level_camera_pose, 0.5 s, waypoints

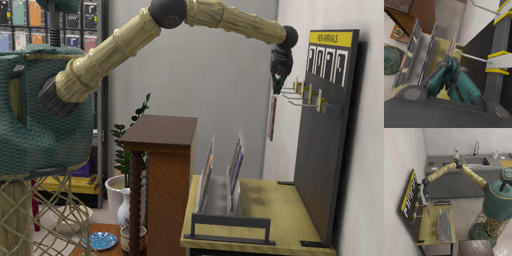R 354 208 1672, 3 87 50, 100 0 -7, 1. Base. Camera 717, 1 23 97, 100 -5 0
R588552668503587550600500493001 B500500500

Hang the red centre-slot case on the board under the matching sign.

R599556667504586550600500493000
